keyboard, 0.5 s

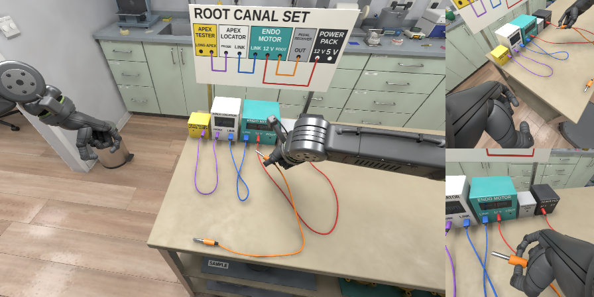R 128 436 366, -54 83 11, 66 35 66, 2, tips 13 28 89, 20 48 91, 6 38 53, -9 36 47, -18 35 43. L -278 353 313, 12 87 -47, -47 -37 -80, 18, tips 14 -18 91, 14 -61 91, 5 -36 62, -8 -33 55, -18 -33 50. Base. Head 8 46. Camera 544, 0 72 69, 100 0 0

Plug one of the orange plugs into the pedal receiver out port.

R> d70 f11 w68 k3 e28 j8 x2 thumb 2 0 0
